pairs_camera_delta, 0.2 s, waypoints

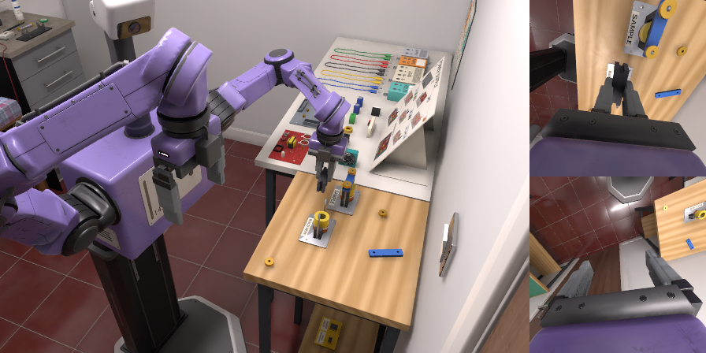R -106 27 672, 0 77 64, 52 -55 66, 94. L 168 -6 1223, 0 76 65, 93 24 -28, 22. Base. Camera 941, 0 -77 -64

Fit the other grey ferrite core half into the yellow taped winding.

R: position x=+0 y=+1 z=+0 | L: position x=-7 y=+52 z=-41 rotation rx=-0.7 ry=+0.1 rz=-0.3 grip=-22 | base forward=+0 left=+0 turn_left=+0.0
